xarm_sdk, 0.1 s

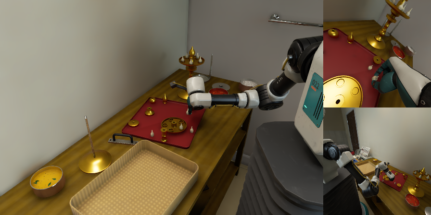R 321 -512 60, 10 -3 -99, -30 -96 -1, 4, tips 15 32 124, 16 59 125, 6 44 66, -10 41 59, -22 40 54. Base. Camera 423 505 728, 4 -84 -54, -100 -3 -2
arm.set_servo_cartesian([321.3, -511.6, 59.8, -179.7, -6.0, -17.2])
arm.set_gripper_position(37)
arm.move_thumb(15.3, 32.2, 124.1)
arm.move_index(16.2, 58.9, 125.3)
arm.move_middle(6.4, 43.8, 66.2)
arm.move_ring(-9.6, 41.1, 59.4)
arm.move_little(-21.5, 40.2, 54.2)
base.move(0.0, 0.0, 0.0)

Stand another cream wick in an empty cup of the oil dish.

arm.set_servo_cartesian([376.1, -484.2, 65.8, -179.7, -6.0, -15.2])
arm.set_gripper_position(0)
arm.move_thumb(15.9, 38.5, 122.5)
arm.move_index(16.7, 53.9, 124.1)
arm.move_middle(6.3, 43.7, 66.0)
arm.move_ring(-9.7, 40.7, 59.5)
arm.move_little(-21.0, 39.9, 54.6)
base.move(-0.1, 0.1, 0.0)
